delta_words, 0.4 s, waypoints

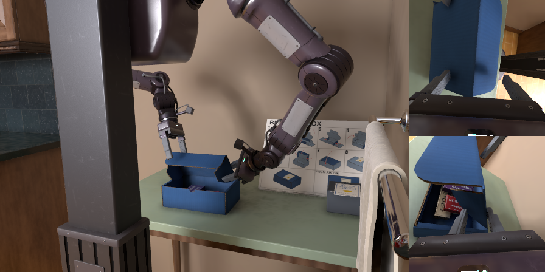R 73 331 1125, -61 45 65, 32 -62 72, 40. L -103 268 1144, 22 91 -35, -37 -25 -89, 110. Base. Camera 1226, -1 17 99, 100 3 0

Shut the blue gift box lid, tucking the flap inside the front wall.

R right 25 up 4 near 12 tipnear 1 close 1 L left 4 down 29 near 8 tipaway 7 tipright 3 close 9 B500500500
